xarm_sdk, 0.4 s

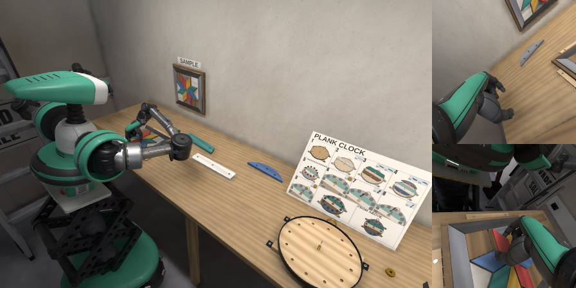R 338 54 50, 1 0 -100, -70 71 -1, 22, tips 14 21 124, 15 71 125, 7 44 63, -10 42 56, -22 41 51. L 403 415 186, 0 0 -100, -100 0 0, 28, tips 15 -17 124, 15 -77 126, 6 -43 74, -10 -40 66, -22 -39 59. Base. Camera -184 -951 764, 64 52 -57, 64 -77 2
right.set_servo_cartesian([338.2, 53.8, 49.6, -179.7, 0.2, -135.5])
right.set_gripper_position(194)
right.move_thumb(14.4, 20.8, 124.4)
right.move_index(14.7, 71.0, 125.4)
right.move_middle(6.6, 44.3, 62.7)
right.move_ring(-10.4, 42.2, 56.3)
right.move_little(-21.9, 41.1, 51.4)
left.set_servo_cartesian([403.3, 414.7, 185.7, -179.8, -0.1, -90.2])
left.set_gripper_position(251)
left.move_thumb(15.3, -16.7, 124.4)
left.move_index(14.9, -76.7, 125.7)
left.move_middle(6.4, -43.4, 74.3)
left.move_ring(-10.0, -40.5, 65.9)
left.move_little(-21.6, -38.9, 59.5)
base.move(0.0, 0.0, 0.0)

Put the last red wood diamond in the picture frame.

right.set_servo_cartesian([339.0, 54.2, 49.1, -179.7, 0.2, -135.6])
right.set_gripper_position(244)
right.move_thumb(14.2, 16.5, 124.4)
right.move_index(14.6, 75.1, 125.5)
right.move_middle(6.6, 44.3, 62.6)
right.move_ring(-10.6, 42.4, 56.1)
right.move_little(-21.1, 40.2, 52.1)
left.set_servo_cartesian([403.3, 414.7, 185.7, -179.7, -0.1, -90.2])
left.set_gripper_position(253)
left.move_thumb(15.0, -17.4, 124.4)
left.move_middle(6.4, -43.2, 74.1)
left.move_ring(-10.0, -40.5, 66.0)
left.move_little(-21.4, -38.9, 59.5)
